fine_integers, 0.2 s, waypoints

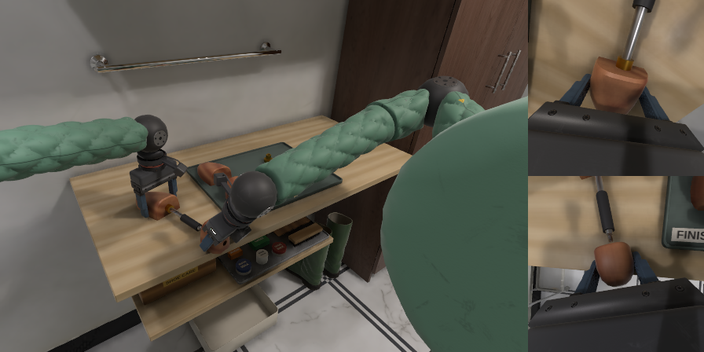R 615 57 21, 47 25 -85, 46 -89 -1, 56. L 806 156 14, 1 0 -100, -48 88 0, 83. Base. Camera 58 206 546, 77 -37 -52, -41 -91 4
61516,5716,2075,-28142,-6743,-8066,5636,80588,15605,1413,-7776,30332,-25,8279,0,0,0

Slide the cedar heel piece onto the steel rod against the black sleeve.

62010,5937,2033,-28143,-6724,-8079,5024,80616,15584,1353,-7788,30334,-35,7326,10,6,0
